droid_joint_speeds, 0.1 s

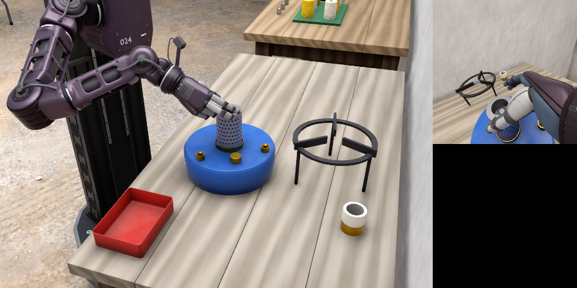R joints 55 49 -53 120 38 -58 105, 550 -77 982, 29 74 -60, 93 -36 0, 78, tips 12 -6 104, 20 84 105, 5 85 105, -9 34 55, -18 33 50. Torso joints 606. Base. Camera 1173 -723 1474, -59 59 -55, 72 70 -3

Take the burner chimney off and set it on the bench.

[0.00, 0.00, 0.00, 0.00, 0.00, 0.00, 0.00, 0.03, 0.000, 0.000, 0.000, 0.000, 0.000, 0.000, 0.000, 0.000, 0.000, 0.000, 0.000, 0.000, 0.000, 0.000, 0.000, 0.000, 0.000, 0.000, 0.00]
